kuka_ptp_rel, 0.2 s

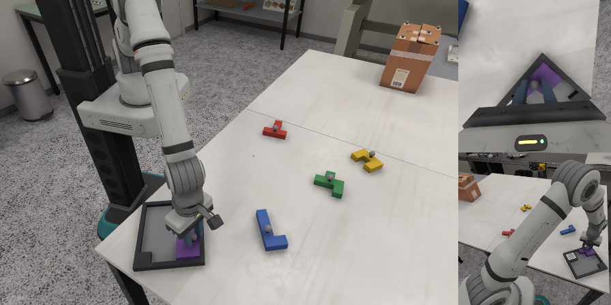R joints 51 47 99 0 34 -28, 413 -432 46, 0 0 -100, -39 -92 0, 29. Torso joints 481. Base. Camera 610 -804 686, -20 73 -66, 96 27 1

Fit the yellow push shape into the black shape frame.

PTP_REL {A1 -0.36, A2 -2.28, A3 0.45, A4 0.10, A5 1.61, A6 0.02}
